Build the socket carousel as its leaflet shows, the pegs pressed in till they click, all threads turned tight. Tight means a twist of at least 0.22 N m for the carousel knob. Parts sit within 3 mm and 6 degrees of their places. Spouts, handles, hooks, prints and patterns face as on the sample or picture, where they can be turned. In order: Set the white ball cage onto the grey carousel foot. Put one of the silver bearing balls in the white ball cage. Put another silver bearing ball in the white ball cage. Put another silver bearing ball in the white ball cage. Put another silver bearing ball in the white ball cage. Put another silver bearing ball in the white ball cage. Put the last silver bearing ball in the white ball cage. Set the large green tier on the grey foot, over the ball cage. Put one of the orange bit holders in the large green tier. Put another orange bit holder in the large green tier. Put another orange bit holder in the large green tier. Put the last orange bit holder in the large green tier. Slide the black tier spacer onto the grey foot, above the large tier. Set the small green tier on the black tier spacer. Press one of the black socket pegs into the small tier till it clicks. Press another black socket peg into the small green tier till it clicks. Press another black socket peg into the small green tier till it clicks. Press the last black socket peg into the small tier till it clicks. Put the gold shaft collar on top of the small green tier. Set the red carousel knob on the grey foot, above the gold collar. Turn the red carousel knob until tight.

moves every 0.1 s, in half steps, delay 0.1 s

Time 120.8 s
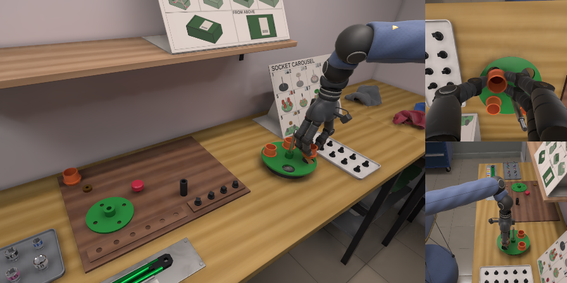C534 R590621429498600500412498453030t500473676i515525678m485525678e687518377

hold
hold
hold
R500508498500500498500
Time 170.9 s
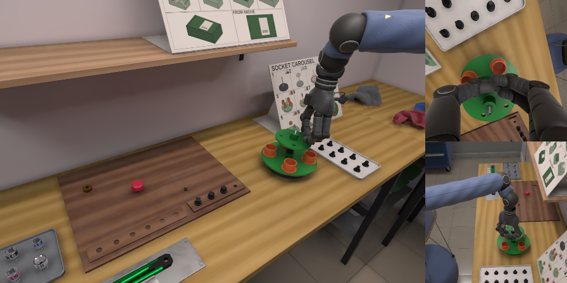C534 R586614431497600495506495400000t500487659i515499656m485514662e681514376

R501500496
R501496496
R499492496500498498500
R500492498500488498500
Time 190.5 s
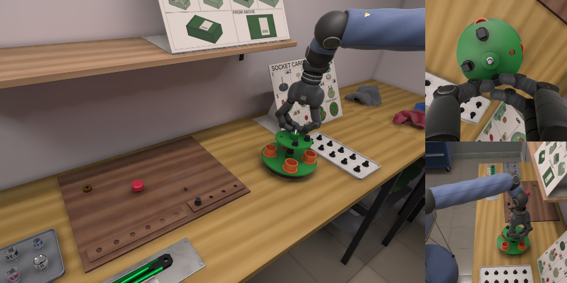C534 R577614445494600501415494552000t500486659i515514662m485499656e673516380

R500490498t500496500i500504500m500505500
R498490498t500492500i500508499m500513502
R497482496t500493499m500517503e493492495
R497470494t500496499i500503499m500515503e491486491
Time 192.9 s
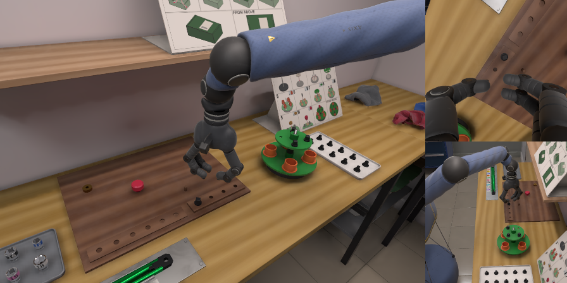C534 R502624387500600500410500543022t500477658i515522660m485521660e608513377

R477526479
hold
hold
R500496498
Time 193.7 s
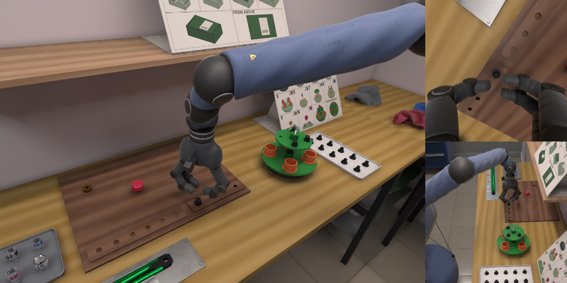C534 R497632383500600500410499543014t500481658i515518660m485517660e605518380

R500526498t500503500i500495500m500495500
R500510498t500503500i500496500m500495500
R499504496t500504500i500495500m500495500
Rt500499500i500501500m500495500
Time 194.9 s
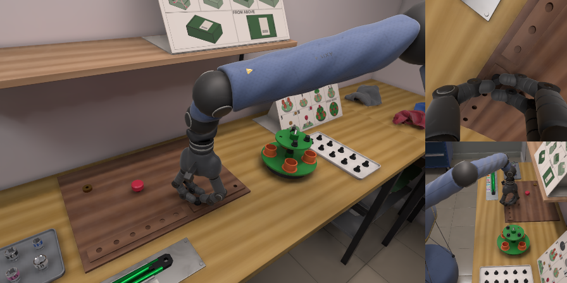C534 R497637383500600500410499543000t500487658i515515660m485501655e604520381

R514466510t500513492m500497499e518484495
R530462524500496500500e534482499
R551460541500482500500t500514492i500482491m500496499e553478500
R566460551500466500500e566476498
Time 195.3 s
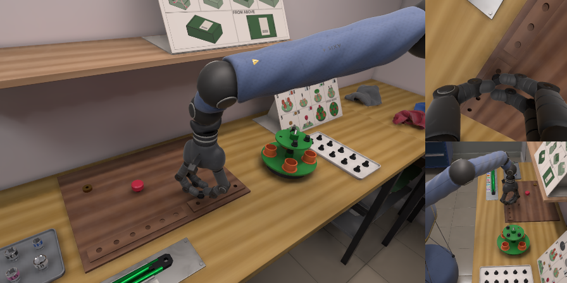C534 R502631387499600500409499541000t500487658i515515661m485500655e612516380

R574460560500454502500e574474495
R576464560500448502500t500515491i500480490m500496498e572476493
R574466560500444502500e568476492
R574468560500442502500e563476489
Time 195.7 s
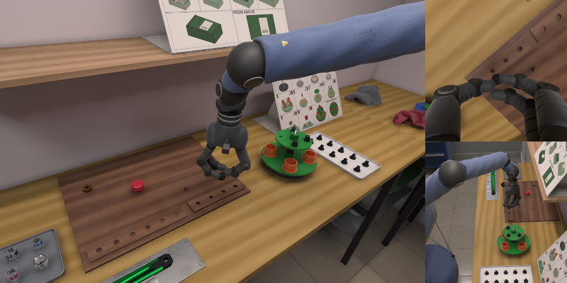C534 R517623400498600500400498507000t500487659i515515662m485500656e628510378

R573468558498442502500e563492501
R573468558498440502500i500479488m500495497e562506509
R576468562500440500500e555504506
R574468560500442500500e550508507
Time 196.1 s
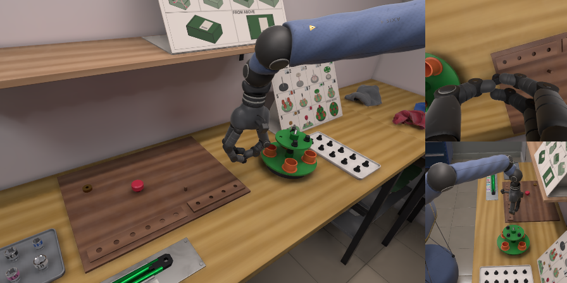C534 R533617413496600497407495464000t500487660i515515662m485500657e642509378

R572466560500444500500e543502502
R574470562498446500500e533492491
R576470560500450500500e526482484
R573474556500456500500e520484483
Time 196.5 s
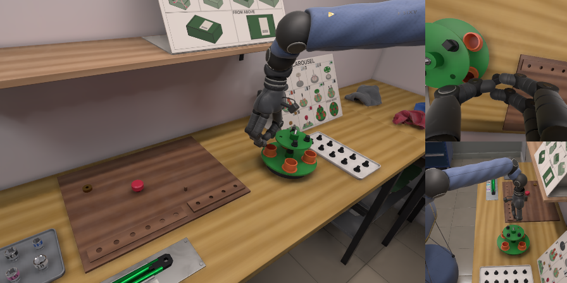C534 R550611426496600495428494431000t500487660i515515662m485499657e651507376

R562484549500474498500
R548494539
R526500523502498498500
hold
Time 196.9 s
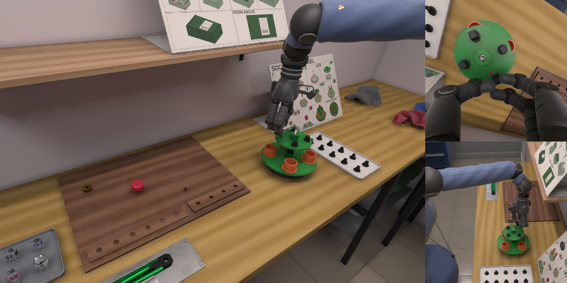C534 R562609436497600494440493420000t500487660i515515662m485499657e655506375

R499496496
hold
hold
hold
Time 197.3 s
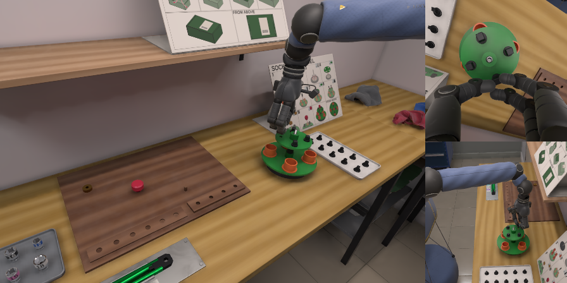C534 R562608437498600494441494420000t500487660i515515662m485499657e654506375

R497506496500492500500
R495514497500486500500e503518518
R495514497e505526523
R500510498500496500500e507524521
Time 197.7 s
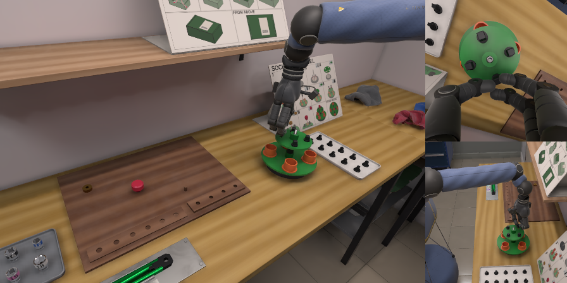C534 R562611437498600494446494416000t500487660i515515662m485499657e655508377

R499506496
R499508496
R500512498
R500516498
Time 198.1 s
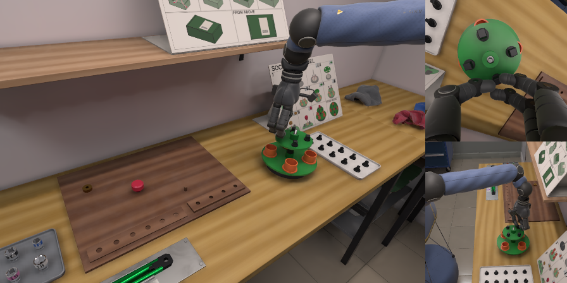C534 R562612436498600494446494416000t500487660i515515662m485499657e655510378

R498520498
R498522498t500516489i500481490
R500516498
R500516498
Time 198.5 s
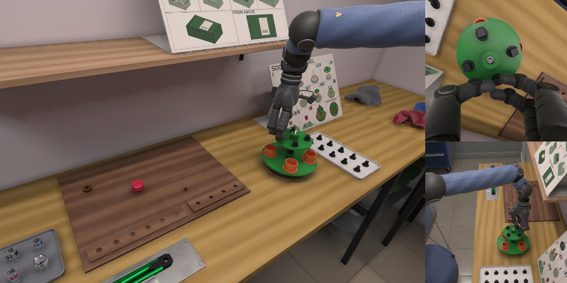C534 R562614436498600494446494416000t500488659i515515661m485499656e655511379

hold
hold
R500504498t500508495i500490496m500498498
R498496498t500501500i500499500m500499500
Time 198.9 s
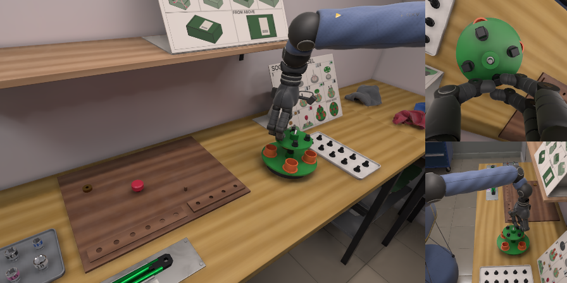C534 R562614436499600494446494416000t500488659i515515661m485499656e655511379

R498492498t500498500i500501500m500502500
R500490498t500497500i500503500m500503500
R499490496t500496499i500504500m500504500
R499488496t500492500i500508499m500513501
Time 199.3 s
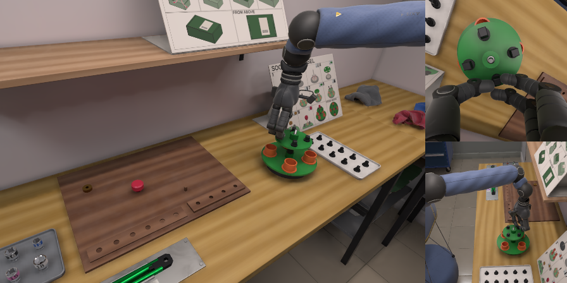C534 R562613437498600494446494416003t500485659i515518661m485502656e655510379

R499482496t500486500i500514499m500522502
R495474495t500487501i500511499m500523503
R480470477i500505500
R459470456t500497500
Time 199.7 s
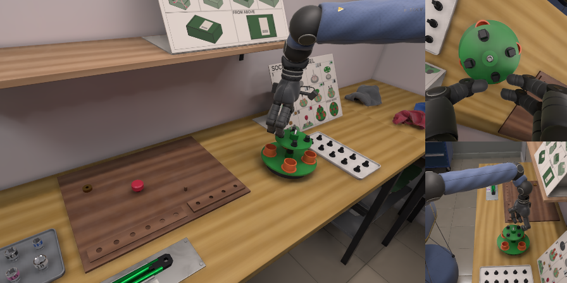C534 R561609435498600494446494416034t500471659i515529660m485524659e655508377

R433478445502500502500i500499500m500504501e471492494
R411488446503502506500t500500499e462498502
R400498454503502508500e457510510
R395506461503502510500e456518519
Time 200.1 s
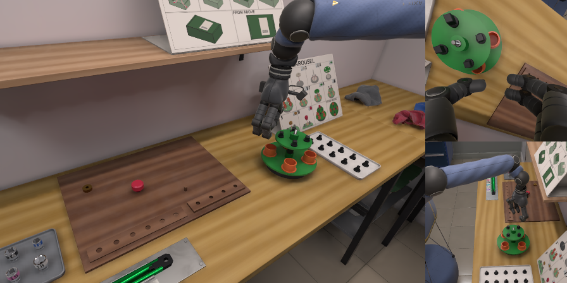C534 R544606425495600496446494416036t500470658i515529661m485528660e647507377

R394512467506504511500e457524523
R392512469506504513500e459524522
R393514471506504515500e457526521
R393514471506504515500e455528521
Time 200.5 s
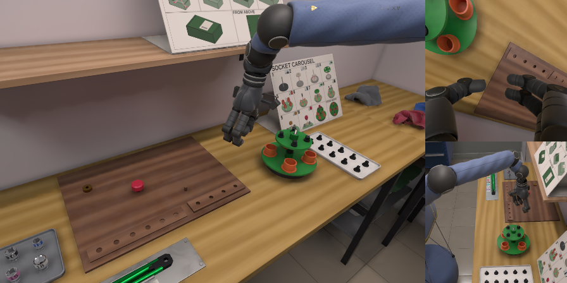C534 R521609419487599500444493417036t500470658i515529661m485528660e636510380

R395514471506504515500e452528519
R393514471506504515500e450528517
R393514471506504515500e447528514
R395516473508504515500e445528512
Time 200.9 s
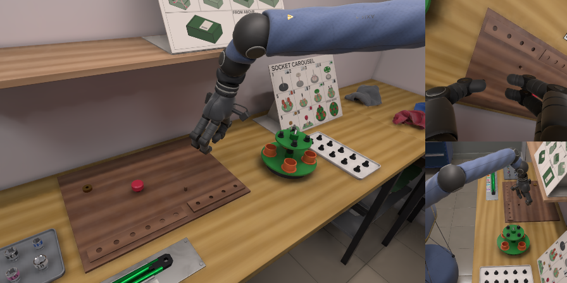C534 R498613413478598505442491419036t500470658i515529661m485528660e624515382

R395516473508504515500e443528510
R395516473508504515500e440528507
R393514473508504515500e438528503
R393516471508504515500e434528502
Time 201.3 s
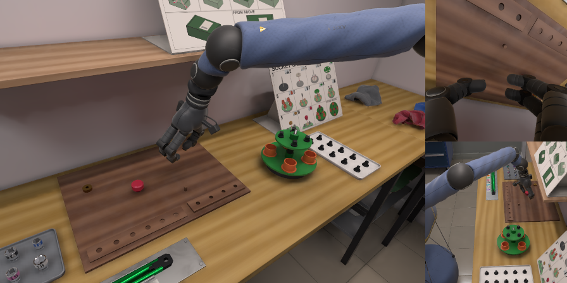C534 R475616408470595511441490420036t500470658i515529661m485528660e610519382

R393514471508504515500e431528498
R395516473508504515500e430530494
R393516473508504515500e428532490
R393514473508502515500e423532487
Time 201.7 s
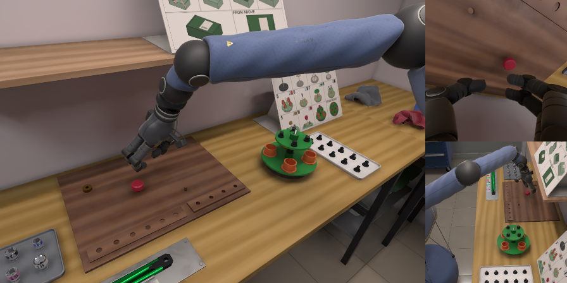C534 R452620403461591516439489421036t500470658i515529661m485528660e594524380

R393516473508502513500e421532483
R393516473506504511500e416534478
R393520473505504509500e411538473
R397522475505502509500e413540470
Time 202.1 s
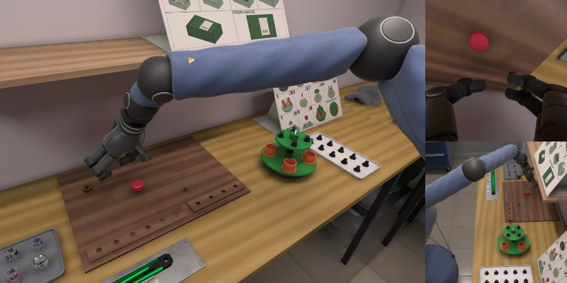C534 R430624397456587521439487422036t500470658i515529661m485528660e576530374

R414526478
R437528485
R467518493502500502500
R490506498
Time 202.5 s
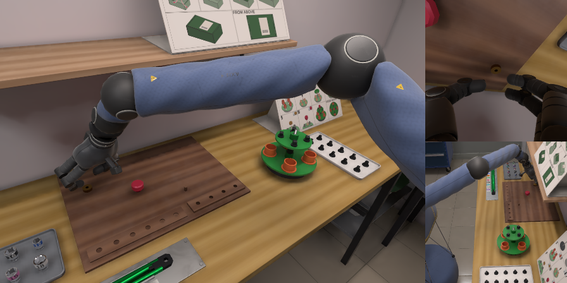C534 R416630394454586522439487422036t500470658i515529661m485528660e564537369

hold
hold
hold
hold
R496520501t500505500i500494499m500495500
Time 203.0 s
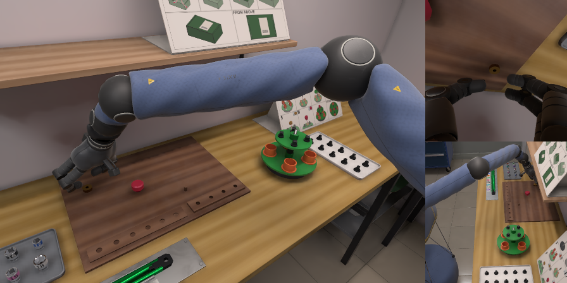C534 R415630394454586522439487422036t500470658i515529661m485528660e564537370

R492542503
R492542503m500495500
R494526501t500503500i500495500m500495500
R498510498i500495500m500495500
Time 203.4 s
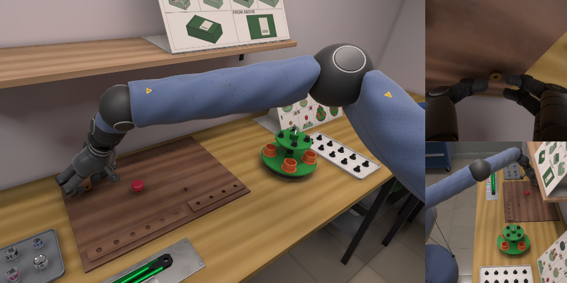C534 R414637395454586522439487422026t500475658i515523660m485523660e562542371

R500504498t500503500m500495500
Rt500503500i500495500m500495500
Rt500504500i500495500m500495500
Rt500504500i500495500m500495500
